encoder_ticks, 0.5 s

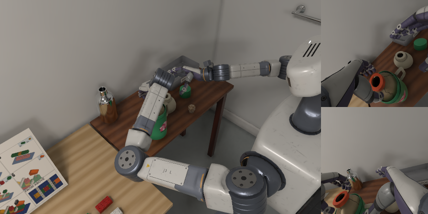R joints 58 54 -68 115 23 -38 116, 615 -108 240, 34 77 -54, 94 -32 14, 96, tips 15 -20 119, 21 114 120, 3 115 121, -12 115 117, -28 112 97. L joints 72 22 -65 95 45 -86 50, 616 27 225, 0 0 -100, -98 21 0, 64, tips 15 -8 124, 21 -86 125, 4 -86 125, -12 -87 121, -28 -89 109. Torso joints 668. Base. Camera 8 562 1010, 51 -48 -72, -71 -70 -3
2712,2662,1278,3353,2304,1620,3371,96,15,-20,119,21,114,120,3,115,121,-12,115,117,-28,112,97,2871,2297,1314,3130,2558,1066,2621,64,15,-8,124,21,-86,125,4,-86,125,-12,-87,121,-28,-89,109,668,0,0,2048

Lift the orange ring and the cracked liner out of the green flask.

2540,2626,1419,3461,2070,1517,3658,96,15,-20,119,21,114,120,4,114,121,-12,115,117,-28,112,97,2871,2297,1313,3130,2558,1066,2621,64,15,-7,124,21,-86,125,3,-86,125,-12,-87,121,-28,-89,109,668,0,0,2048
